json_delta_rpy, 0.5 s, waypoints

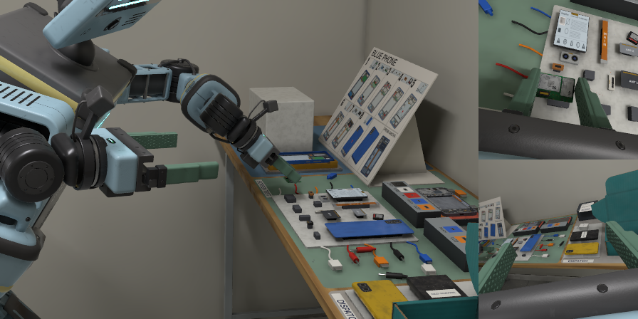R 373 -396 297, 85 53 -7, 52 -85 -8, 110. L 536 282 63, 74 17 -65, 22 -98 0, 43. Base. Camera 471 -1390 585, -3 96 -28, 100 3 1

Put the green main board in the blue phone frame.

{"right": {"position": {"x": -0.2, "y": 0.5, "z": 0.2}}, "left": {"position": {"x": 42.4, "y": 146.1, "z": 22.3}, "rotation": {"roll": -0.1, "pitch": 0.2, "yaw": -0.5}, "grip": 0.35}, "base": {"forward": 0.1, "left": 0.2, "turn_left": 0.0}}
